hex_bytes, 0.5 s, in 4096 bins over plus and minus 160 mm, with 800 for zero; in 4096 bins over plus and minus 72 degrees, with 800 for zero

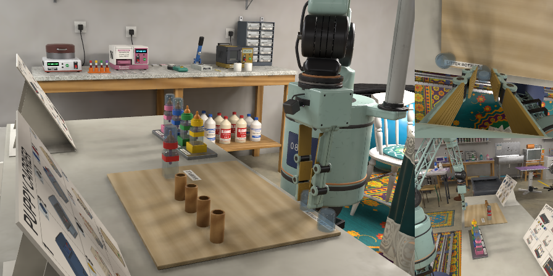R 236 371 919, 0 100 1, -38 -1 92, 34. Base. Camera 418, 1 26 96, 100 -3 0

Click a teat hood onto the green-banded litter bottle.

8C4B8D56A8008037F0FFF800800800
